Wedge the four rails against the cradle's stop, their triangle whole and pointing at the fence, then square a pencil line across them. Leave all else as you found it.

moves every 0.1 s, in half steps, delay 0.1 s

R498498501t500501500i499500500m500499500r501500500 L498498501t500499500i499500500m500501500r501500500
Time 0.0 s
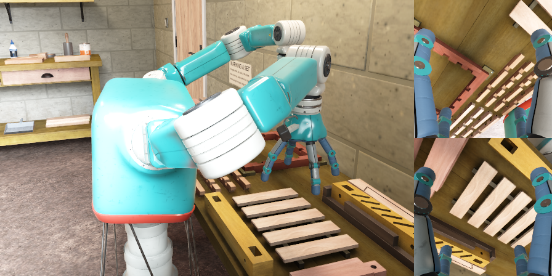C518 R547574433500600501484499599126t500427623i572500623m500572623r428500623e505535375 L557568530500600501515501401126t500573623i573500623m500427623r427500623e527525595

R502498504500494500500t500509500i491500500m500491500r509500500 L498498505500494500500t500491500i491500500m500509500r509500500
R506500508500486500500t500512500i488500500m500488500r512500500 L497498512500486500500t500488500i488500500m500512500r512500500
R513504518499472498500t500511499i489500499m500489499r511500499 L493500523500474500500t500489500i489500500m500511500r511500500
R520508528499458498500t500508499i490500499m500490499r510500499 L491500537500462500500t500492500i489500500m500511500r511500500
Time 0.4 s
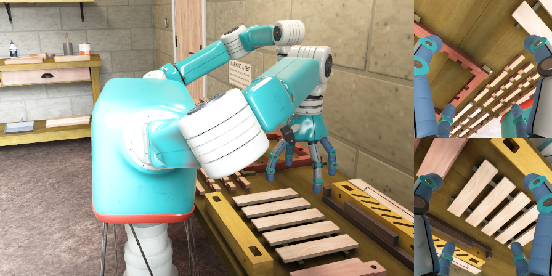C518 R548574434500600501477499597111t500437624i562500624m500562624r438500624e507535375 L557568532500600501523501403112t500563623i563500624m500437624r437500624e526524597

R527512538500442500500t500506500i489500500m500489500r511500500 L489500552500446500500t500494500i489500500m500511500r511500500
R534516546500428500500t500505500i488500500m500488500r512500500 L487502563500432500500t500495500i489500500m500511500r511500500
R537516551501420497500t500505500i489500500m500489500r511500500 L485504568500424500500t500495500i489500500m500511500r511500500
R539516555501418497500t500506500i495500500m500495500r505500500 L485504573500422500500t500494500i496500500m500504500r505500500
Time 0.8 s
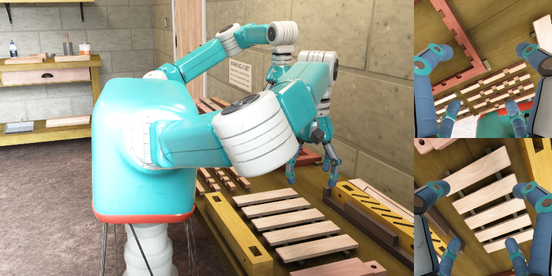C518 R554577442500600501441500581093t500445623i551500623m500551623r449500623e517537380 L555569542500600501556501417093t500555624i552500624m500448624r448500623e522523607

R539518555499416498500t500508500i496500500m500496500r504500500e560510539 L483502574500420500500t500492500i496500500m500504500r504500500
R540518554498416496500t500503500i499500500m500499500r501500500e557512542 L484502576500418500500t500491500i496500500m500504500r504500500
R540516552498416496500t500506500i484500498m500484498r516500498 L483502574500418500500t500499500i493500499m500507499r507500499e451488556
R540518552499416498500t500501500i499500500m500499500r501500500 L483502574500420500500t500488498i476500495m500524495r524500495e451490551
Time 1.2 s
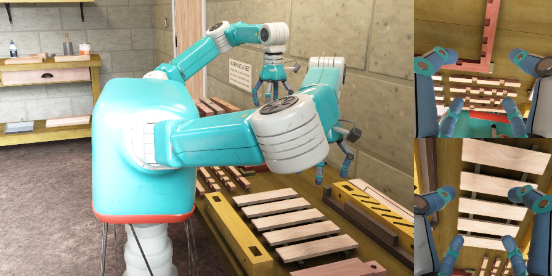C518 R563582454502600501405501531079t500452623i545500623m500545623r455500623e531540389 L552570558500600500593500464079t500547624i545500624m500455624r455500624e514521620

R540518554499416498500t500504500i496500500m500496500r504500500 L485502573500420500500t500497500i499500500m500501500r501500500e450494549
R539518555498416496500t500502500i506500501m500506501r494500501 L484504576500418500500r495500501
R539516555498416496500 L484502576500418500500
R540516552497414497500 L483502574500420500500
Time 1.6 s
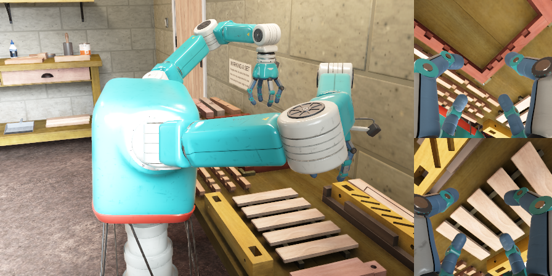C518 R572586466503600501405503469071t500456623i540500623m500540623r460500623e542544399 L549571575500600500597500524065t500541623i537500623m500463623r463500623e503520632

R540518552497414497500 L484502571500422500500
R540518554497416497500 L484504571500424500500
R540516554497416497500 L487502563501432502500
R540516554497416497500 L489500552501442502500
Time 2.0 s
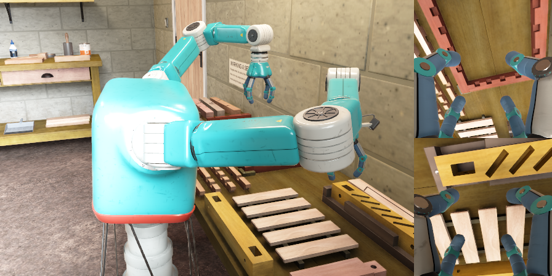C518 R582591479504600501449503414074t500456623i543500623m500543623r457500623e550549411 L545573592500600500562500579071t500542624i542500623m500458623r458500623e492522640

R540518554497414499500 L491500537500458500500e473500513
R538518553497414499500 L494500525500472500500
R538516553497416497500 L495498513500484500500
R540516554497416497500
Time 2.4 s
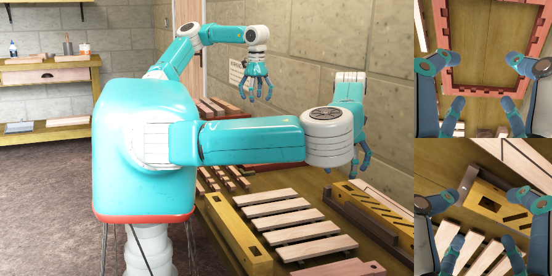C518 R591595491504600501511501401074t500456623i543500623m500543623r457500623e555553425 L544573600500600500537500593071t500542624i542500623m500458623r458500623e486522644

R540516554497416497500
R539516550497418497500
R534514544497426497500
R527510538497438497500
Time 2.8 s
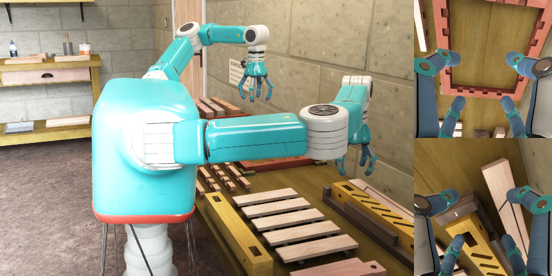C518 R600600503505600502566498425074t500456623i544500623m500543623r457500623e558555439 L544573600500600500536500593071t500542624i542500623m500458623r458500623e485523644

R520506528498454496500
R513504518499470498500
R507502510499482498500
hold
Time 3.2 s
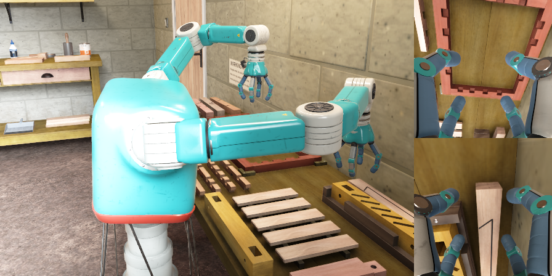C518 R604602508506600502585496448074t500456623i544500623m500543623r457500623e558556448 L544573600500600500536500593071t500542624i542500623m500458623r458500623e485523644

hold
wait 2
R497496499
R496494500 L496494500
hold
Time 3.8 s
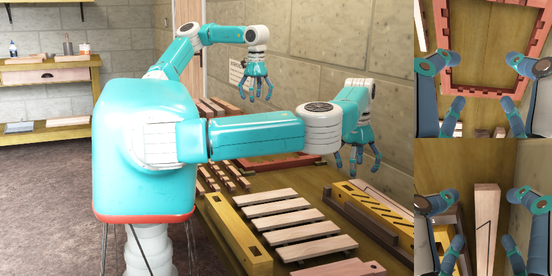C518 R604602509507600502586495450074t500456623i543500623m500543623r457500623e558556449 L544573600500600500536500593071t500542624i542500623m500458623r458500623e485523644

hold
hold
R504504494
R508514488499500503500
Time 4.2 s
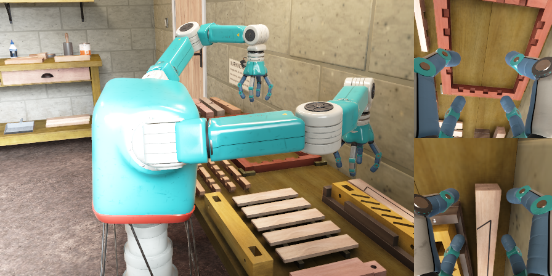C518 R604602509507600502586495450074t500456623i543500623m500543623r457500623e558556449 L543573600500600500536500593071t500542624i542500623m500458623r458500623e485522644

R515528480500502504500
R517538479499502503500
R511544486
R504544494498500501500
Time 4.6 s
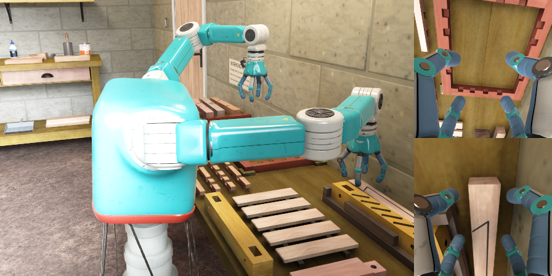C518 R607609505505600501586497449074t500456623i544500623m500543623r457500623e558559448 L543573600500600500536500593071t500542624i542500623m500458623r458500623e485522644

R501534497
R499524498
R497510499
hold
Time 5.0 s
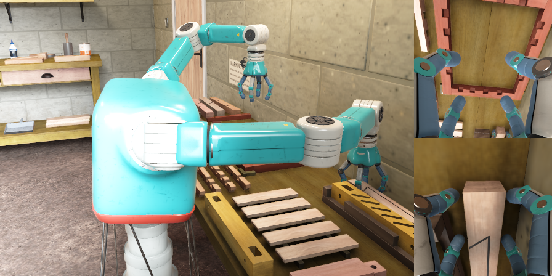C518 R608616504504600501586497449074t500456623i543500623m500543623r457500623e558563448 L543573600500600500536500593071t500542624i542500623m500458623r458500623e485522644

hold
Rt500504500i496500500m500496500r504500500
Rt500512500i488500500m500488500r512500500
Rt500512500
Rt500512500i488500500m500488500r512500500
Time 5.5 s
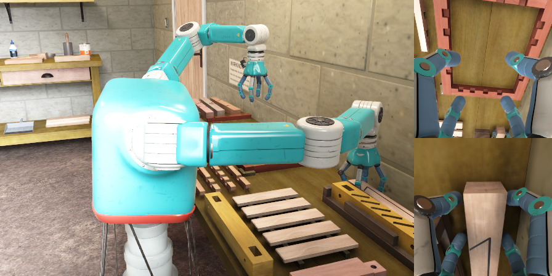C518 R607616504504600501586497449061t500463623i538500624m500538624r463500624e558563448 L543573600500600500536500593071t500542624i542500623m500458623r458500623e485522644

Rt500506498i489500497m500488497r511500497
Rt500518493i471500488m500471488r527500488
Rt500529485i458500475m500458475r540500476
Rt500529485i459500475m500458475r540500476
hold
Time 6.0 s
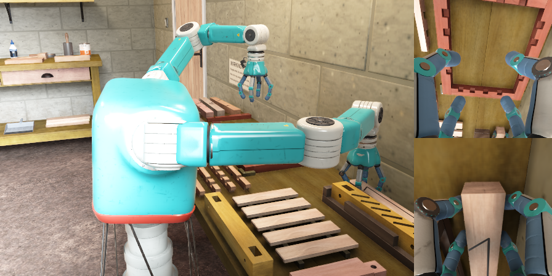C518 R608617504504600501586497449053t500467623i533500623m500533623r468500623e558563448 L543573600500600500536500593071t500542624i542500623m500458623r458500623e485523644

R498492501
R498486501
R498480501i460500477
R497470499
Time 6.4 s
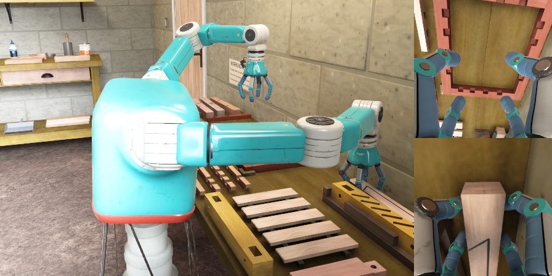C518 R607616504504600501586497449051t500468622i532500622m500533623r468500623e558563448 L543573600500600500536500593071t500542624i542500623m500458623r458500623e485522644

R499454498
R497440497
R490434493
R482434489
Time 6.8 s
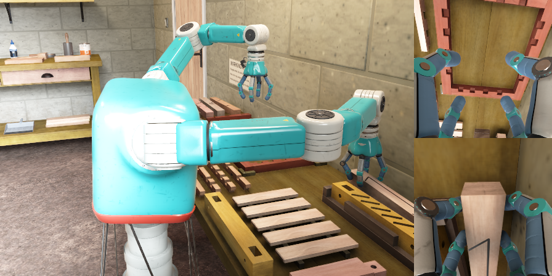C518 R608609504504600502586498449051t500468622i532500622m500533623r468500623e558559448 L543573600500600500536500593071t500542624i542500623m500458623r458500623e485522644

R472432482
R465426477
R458418471
R455412470
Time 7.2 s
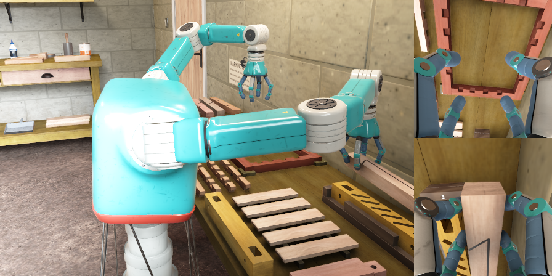C518 R602593500504600502586497449051t500468622i532500622m500533623r468500623e558551441 L543573600500600500536500593071t500542624i542500623m500458623r458500623e485522644

R459420473
R466432478e486456475
R475452485e488462484
R482466490e491472491
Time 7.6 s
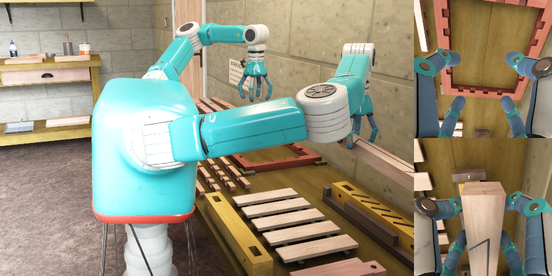C518 R594577495504600502586497449051t500468622i532500622m500533623r468500623e555543433 L543573600500600500536500593071t500542624i542500623m500458623r458500623e485523644

R491482495e494484496
hold
hold
hold
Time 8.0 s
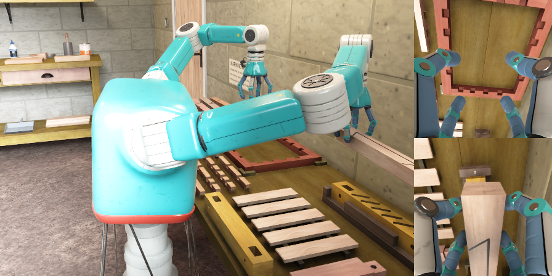C518 R592574493504600502586497449051t500468622i532500622m500533623r468500623e554539432 L543573600500600500536500593071t500542624i542500623m500458623r458500623e485523644

R496494500
L498498501
B496500500
B484500500
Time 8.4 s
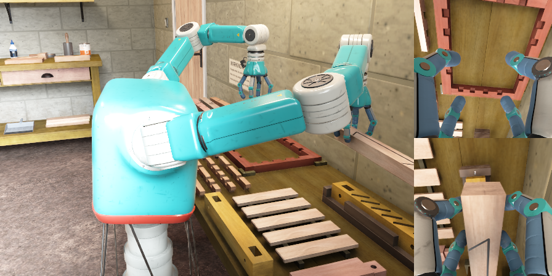C518 R592573493504600502586497449051t500468622i532500622m500533623r468500623e554539432 L543573600500600500536500593071t500542624i542500623m500458623r458500623e485523644

B470500500
R488490499497500497500 B465500500
R493492499 B470500500
B483500499
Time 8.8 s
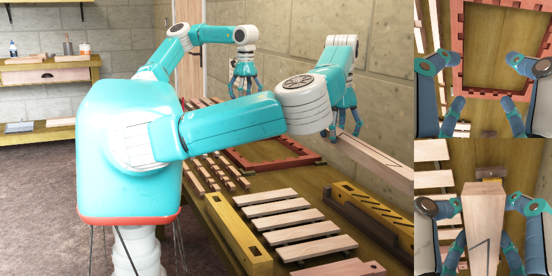C518 R580573491505600502586497449051t500468622i532500622m500533623r468500623e543539430 L532572598500600500536500593071t500542624i542500623m500458623r458500623e474523642

B494500497
B497500492
B496500484
B494500477
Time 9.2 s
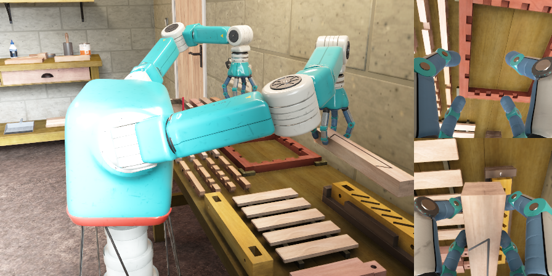C518 R577574490504600501586497448051t500468622i532500622m500533623r468500623e538539429 L530573597500600500537500593071t500542624i542500623m500458623r458500623e471523641

R497494497 L497496497 B492499470
B491498463
B490497456
R497494499 B488496450
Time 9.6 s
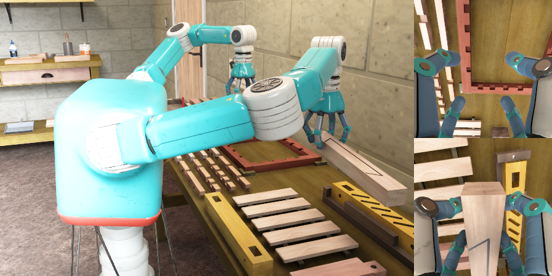C518 R572573481504600501582497443051t500468622i532500622m500533623r468500623e528539422 L531573592500600500543500590071t500542624i542500623m500458623r458500623e478523639

L500498500 B486495442
R496494500 B484493432
B483492423
R497496499 L497496499 B483491412
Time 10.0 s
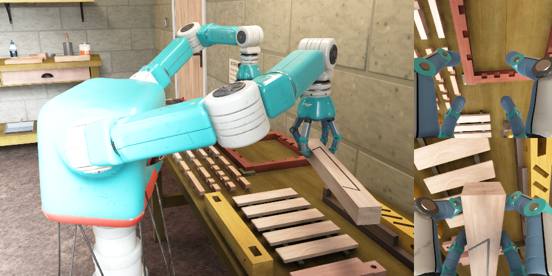C518 R561573465504600500574497432051t500468622i532500622m500533623r468500623e511539413 L536573579500600500555500584071t500542624i542500623m500458623r458500623e488523634

B482490404
L501498497500502500500 B482488398
R497494499t500527487r540500475 B482486395
B481484393
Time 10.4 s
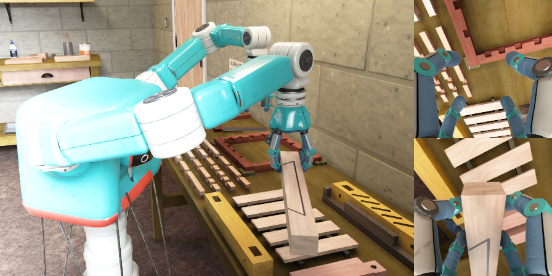C518 R544574446504600499561497421051t500468622i532500622m500533623r468500623e483539402 L539573563500600500568500573071t500542624i542500623m500458623r458500623e504523624

L500498500 B481482390
R498496501 B481480390
B480478389
B479475389
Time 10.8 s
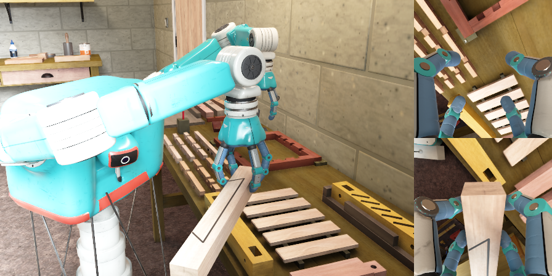C518 R514573422504600498538497407051t500468622i532500622m500533623r468500623e448539396 L541573536500600500586500552071t500542624i542500623m500458623r458500623e521523607

B479473390
R500496500 B479470391
B479468391
B480465394
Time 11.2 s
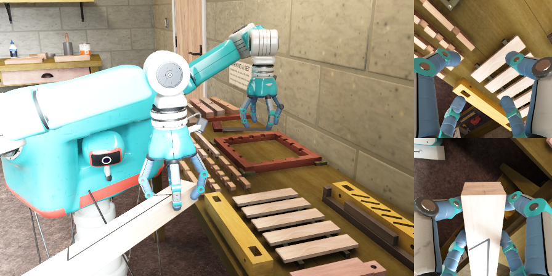C518 R483573408504600497514497401051t500468622i532500622m500533623r468500623e412539399 L537573512500600500596500529071t500542624i542500623m500458623r458500623e535523585

B480463397
L500498500 B481460400
B481458403
B481456407
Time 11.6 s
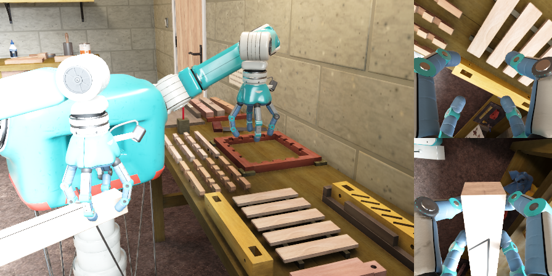C518 R453573401503600497491497400051t500468622i532500622m500533623r468500623e381539408 L529573490500600500600500507071t500542624i542500623m500458623r458500623e543523562

B482453413
B484451418
B485449423
B486447428
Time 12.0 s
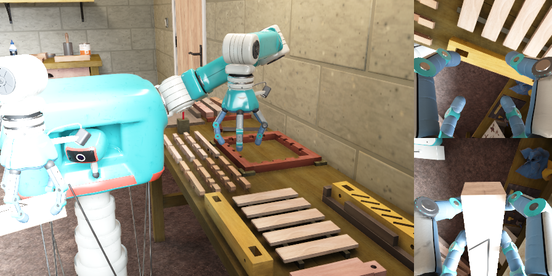C518 R428573400502600496473497404051t500468622i532500622m500533623r468500623e359539421 L519573475500600500599500489071t500542624i542500623m500458623r458500623e546523542

L499498503 B487446435
B488444442
B489442448
L500496504 B491441454
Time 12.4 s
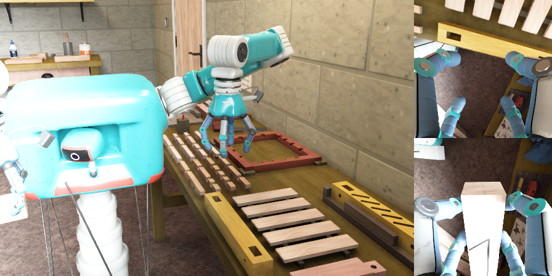C518 R414573401502600496463497407051t500468622i532500622m500533623r468500623e347539430 L512573466500600500598500478071t500542624i542500623m500458623r458500623e546523529

R500494504 B494440461
B496439472
R501498497 L502500499500498500500 B495438489
B490437493
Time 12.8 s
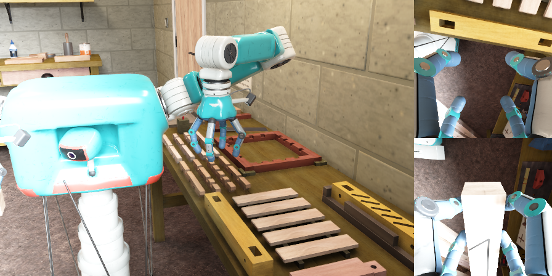C518 R403573404502600496456497410051t500468622i532500622m500533623r468500623e339539436 L506572460500600500595500470071t500542624i542500623m500458623r458500623e546522521

L501494511 B483439480
B477440477
B472441477
R502494504 B466441476
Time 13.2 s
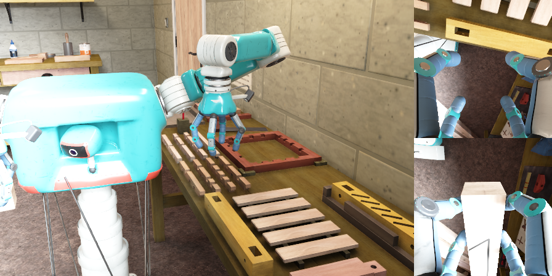C518 R404574411502600496458497409051t500468622i532500622m500533623r468500623e340539442 L506573470500600500597500474071t500542624i542500623m500458623r458500623e544523533

B460442476
B455443475
B450444475
B445446475
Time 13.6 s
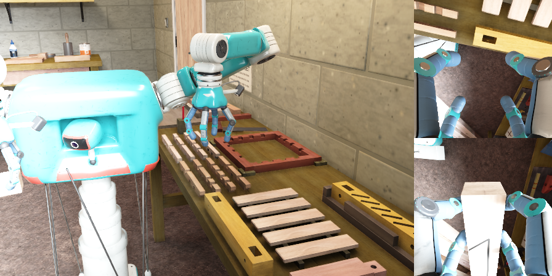C518 R401573426502600496459497409051t500468622i532500622m500533623r468500623e335539460 L502573485500600500597500474071t500542624i542500623m500458623r458500623e539523551

B441447475
B438448474
B435449474
B432451474
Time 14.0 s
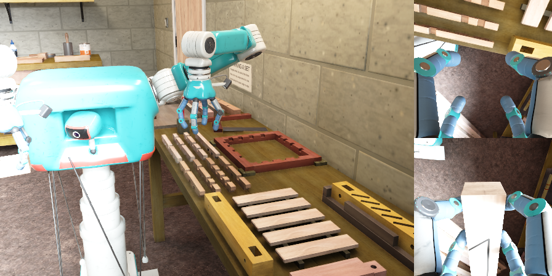C518 R394573451502600496459497409051t500468622i532500622m500533623r468500623e328539485 L495573510500600500597500474071t500542624i542500623m500458623r458500623e532523576

B430452473
B430454473
B430455473
B431457472
